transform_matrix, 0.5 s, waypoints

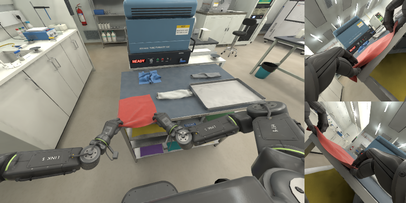R 448 -94 13, 58 27 -77, 69 32 64, 1, tips 13 33 103, 18 46 104, 4 48 105, -10 45 103, -23 46 92. L 450 99 14, 58 -27 -77, -69 33 -64, 6, tips 13 -30 104, 18 -48 105, 3 -49 105, -10 -44 102, -23 -46 92. Base. Camera 132 -15 505, 68 -13 -72, -19 -98 0
right matrix: -0.420 0.695 0.584 0.448 0.908 0.322 0.269 -0.094 -0.001 0.643 -0.766 0.013; gripper: 0.001; thumb: 0.013 0.033 0.103; index: 0.018 0.046 0.104; middle: 0.004 0.048 0.105; ring: -0.010 0.045 0.103; little: -0.023 0.046 0.092
left matrix: -0.427 -0.693 0.582 0.450 -0.904 0.330 -0.271 0.099 -0.004 -0.642 -0.767 0.014; gripper: 0.006; thumb: 0.013 -0.030 0.104; index: 0.018 -0.048 0.105; middle: 0.003 -0.049 0.105; ring: -0.010 -0.044 0.102; little: -0.023 -0.046 0.092
base: 0.000 0.000 0.000

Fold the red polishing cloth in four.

right matrix: -0.420 0.696 0.582 0.448 0.907 0.322 0.270 -0.094 0.000 0.642 -0.767 0.013; gripper: 0.000; thumb: 0.013 0.037 0.103; index: 0.018 0.044 0.104; middle: 0.004 0.045 0.104; ring: -0.011 0.042 0.102; little: -0.023 0.044 0.092
left matrix: -0.427 -0.692 0.581 0.452 -0.904 0.330 -0.272 0.109 -0.003 -0.642 -0.767 0.015; middle: 0.003 -0.050 0.105; ring: -0.011 -0.045 0.103; little: -0.023 -0.045 0.092
